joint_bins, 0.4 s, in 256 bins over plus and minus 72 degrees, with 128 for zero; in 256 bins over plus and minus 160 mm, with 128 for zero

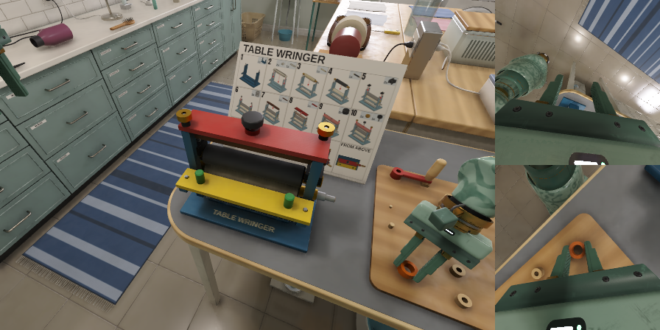R joints 103 62 -115 104 -90 84 -127, 399 -279 31, -34 33 -88, 71 70 -1, 27. L joints 141 64 -117 83 -121 127 -117, 497 463 286, -1 1 -100, 100 5 0, 54. Torso joints 261. Base. Head 7 45. Camera 180 9 497, 70 8 -71, 12 -99 0

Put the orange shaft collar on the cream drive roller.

136 129 126 135 124 128 168 0 128 128 128 128 128 128 128 125 128 128 128 128 128 128
